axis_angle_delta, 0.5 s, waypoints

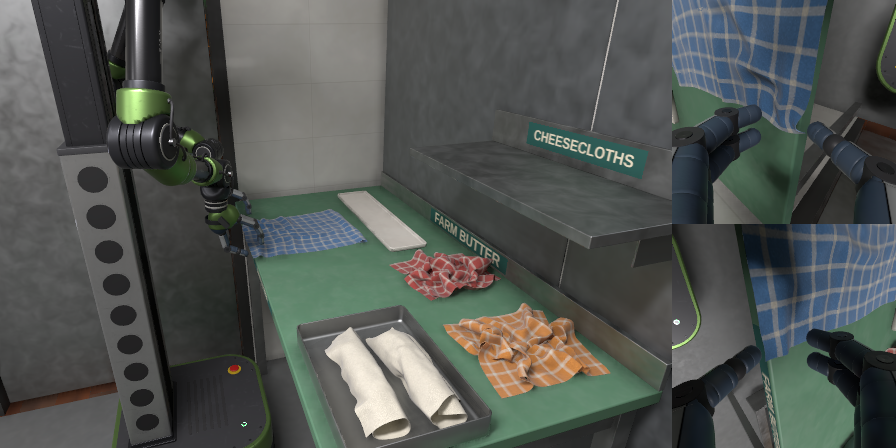R 232 -63 837, 60 -1 -80, 80 1 60, 39, tips 0 -29 146, 12 28 147, -12 28 147. L 231 184 836, 60 1 -80, -80 0 -60, 40, tips 0 29 145, 12 -28 147, -12 -28 147. Base. Camera 104 -1257 1393, 28 88 -39, 95 -31 -1

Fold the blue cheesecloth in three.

right position: -0.1 0.0 -3.9; rotation: 0.11 -0.99 0.09 2.7; gripper: 3.9; thumb: 0.0 0.2 0.0; index: 0.0 0.0 0.0; middle: 0.0 0.0 0.0
left position: -0.1 -0.1 -3.9; rotation: -0.15 -0.99 0.00 2.7; gripper: 4.0; thumb: 0.0 0.0 0.0; index: 0.0 0.0 0.0; middle: 0.0 0.0 0.0
base: 0.0 0.0 0.0
